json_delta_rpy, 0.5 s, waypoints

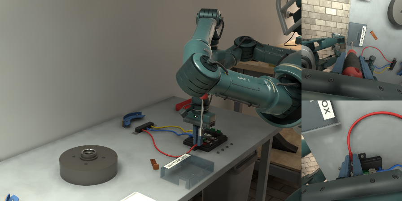R 381 102 49, -1 0 -100, 100 -3 -1, 7. L 291 244 311, 0 0 -100, 99 -12 0, 34. Base. Camera -286 1294 652, 57 -76 -31, -80 -60 2

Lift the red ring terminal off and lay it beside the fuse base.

{"right": {"position": {"x": 0.1, "y": 4.5, "z": -29.3}, "rotation": {"roll": 0.2, "pitch": -0.1, "yaw": 0.0}, "grip": 0.19}, "left": {"position": {"x": -0.2, "y": -0.2, "z": 0.6}, "grip": 0.00}, "base": {"forward": 0.0, "left": 0.2, "turn_left": 0.0}}
